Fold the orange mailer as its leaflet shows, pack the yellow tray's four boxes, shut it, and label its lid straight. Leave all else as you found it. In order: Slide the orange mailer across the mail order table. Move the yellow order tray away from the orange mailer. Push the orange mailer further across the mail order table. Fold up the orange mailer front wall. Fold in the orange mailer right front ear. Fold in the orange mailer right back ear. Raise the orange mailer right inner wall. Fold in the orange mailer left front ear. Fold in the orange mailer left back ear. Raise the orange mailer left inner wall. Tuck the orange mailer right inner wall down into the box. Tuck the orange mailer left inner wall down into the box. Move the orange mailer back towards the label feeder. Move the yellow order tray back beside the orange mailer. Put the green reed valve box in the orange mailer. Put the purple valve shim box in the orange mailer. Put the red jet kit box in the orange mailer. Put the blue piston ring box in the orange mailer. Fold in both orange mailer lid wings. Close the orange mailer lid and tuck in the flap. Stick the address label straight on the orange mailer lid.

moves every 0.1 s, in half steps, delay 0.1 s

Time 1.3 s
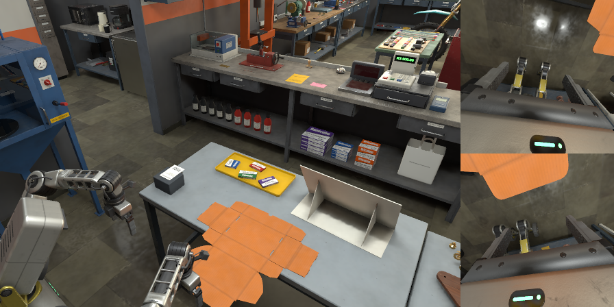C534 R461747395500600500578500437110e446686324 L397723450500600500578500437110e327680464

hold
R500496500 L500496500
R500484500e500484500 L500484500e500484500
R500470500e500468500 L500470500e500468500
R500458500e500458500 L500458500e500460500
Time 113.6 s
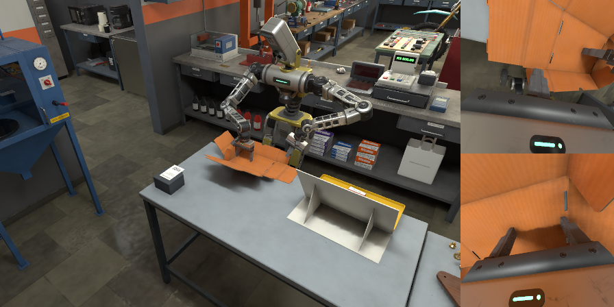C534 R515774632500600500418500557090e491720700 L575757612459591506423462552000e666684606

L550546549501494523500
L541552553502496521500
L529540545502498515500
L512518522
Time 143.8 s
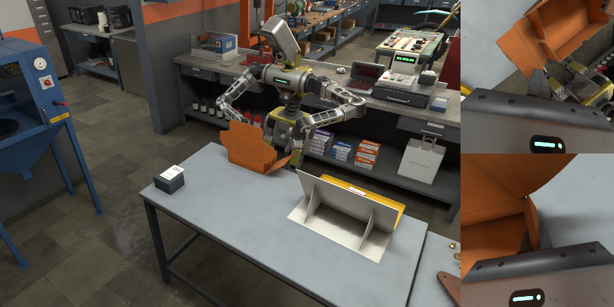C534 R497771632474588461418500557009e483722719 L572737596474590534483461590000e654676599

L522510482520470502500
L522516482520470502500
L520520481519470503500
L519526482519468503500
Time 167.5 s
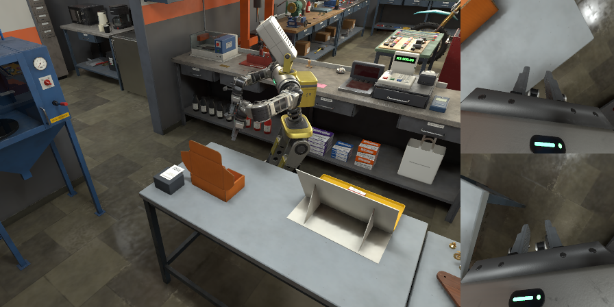C534 R497743731469595499498500600031e532709795 L498743643469595499498500600031e533668575

B477502425
B478502428
B479501432
B481501436
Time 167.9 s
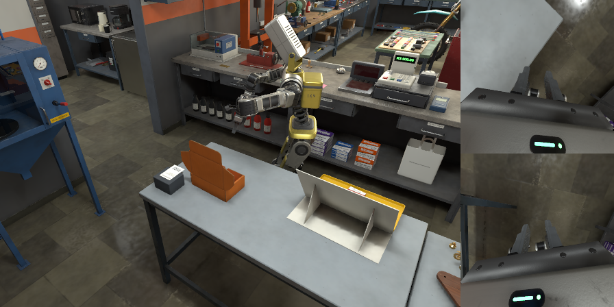C534 R519743750470595507521500598031e569709804 L500743665469595506521500598031e518668590

B482501441
B484501446
B486501453
L499500499 B488500459
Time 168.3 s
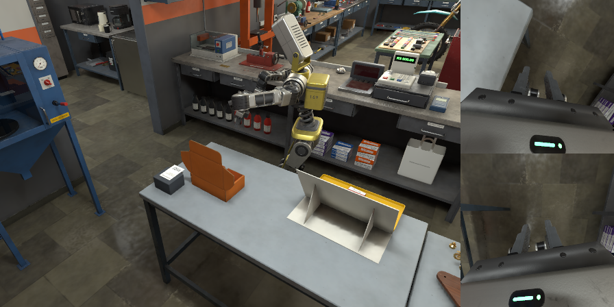C534 R539743761471595512538500592031e599709806 L505743680471595512538500593031e510668605

R499500499 B490500465
B492500472
B493500480
B496500487
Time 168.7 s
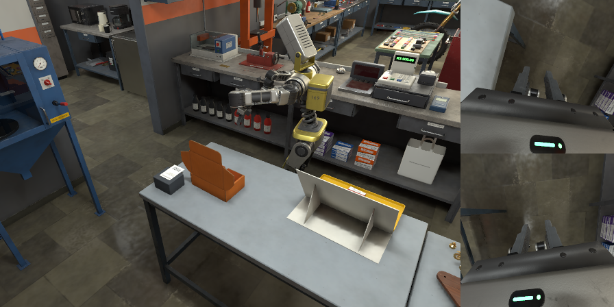C534 R550743766473595515547500588031e616709804 L509743689472595514547500588031e506668614

R499500499 L500500497 B498500494
B494500499
B483500501
B468500500
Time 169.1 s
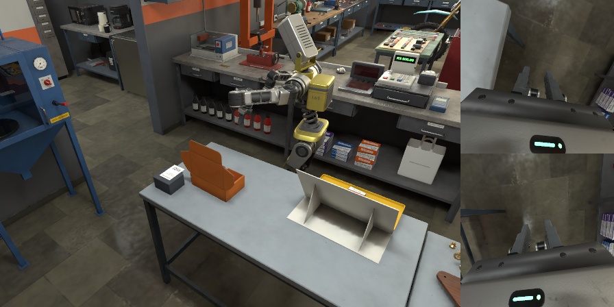C534 R553743766473595515549500587031e620709803 L511743689473595515548500588031e506669615

B455500500
B447500500
B442500500
B441500500
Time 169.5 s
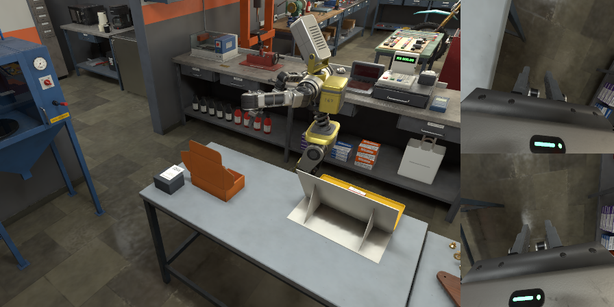C534 R571743756473595515549500587031e636709794 L529743679473595515548500588031e522669607

B443500500
B450500500
B460500500
B472500500
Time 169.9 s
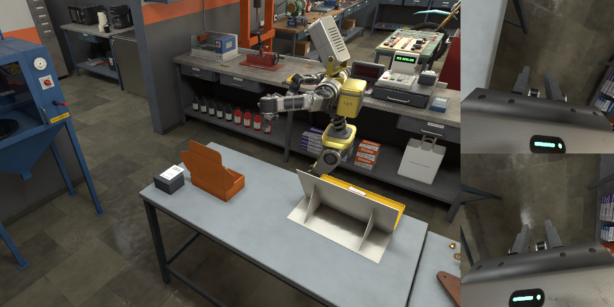C534 R591742745473595515549500587031e658709782 L548743669472595515548500588031e544669595

B486500500
B497500502
B502500507
B502500515
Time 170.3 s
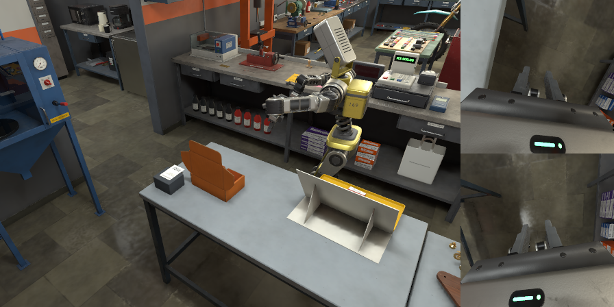C534 R597743741473595515548500588031e665709779 L555743665472595515548500588031e551669591

B501500522
R499500499500498500500 B500500529
B501500535
B501500542
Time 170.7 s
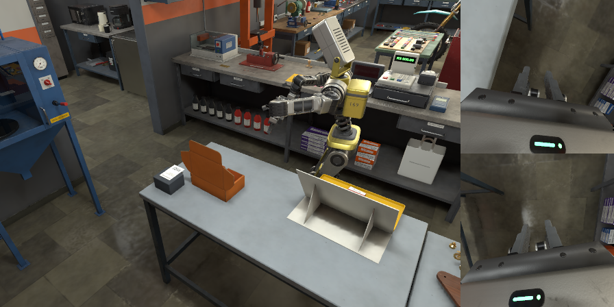C534 R591743738472595513542500591031e656709779 L554743659472595513542500591031e554669584

B502500548
L501500499 B502500553
B502500558
B503501564
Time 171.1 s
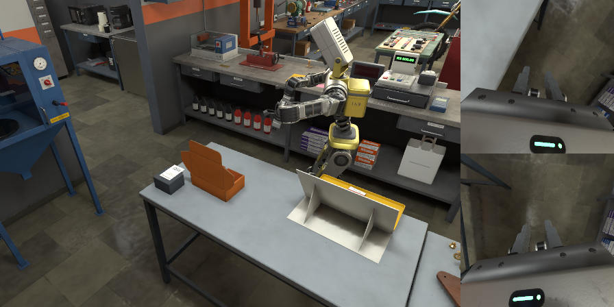C534 R578743726470595508526500596031e638709778 L555743642470595508527500596031e566669570

B503501568
R499500499 L499500499 B503500572
B503500575
L500500500500498500500 B503500578
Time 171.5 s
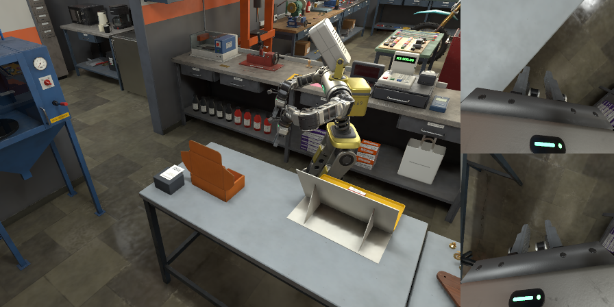C534 R564743708469595502505500600031e613709772 L560743620469595502505500600031e585669553

B503500580
L501500499 B504500581
B504500582
B504500582
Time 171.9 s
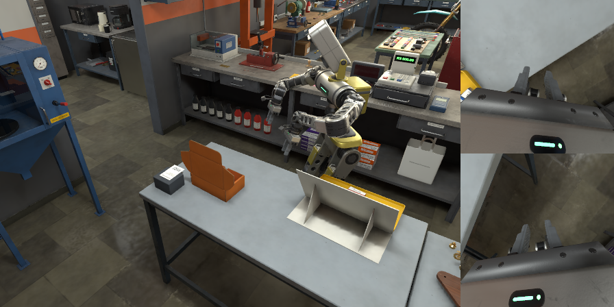C534 R554743684470595494480500598031e585709758 L571743598469595494480500598031e611669539

R501500499 B503501582
B503501581
B503500579
B503500576
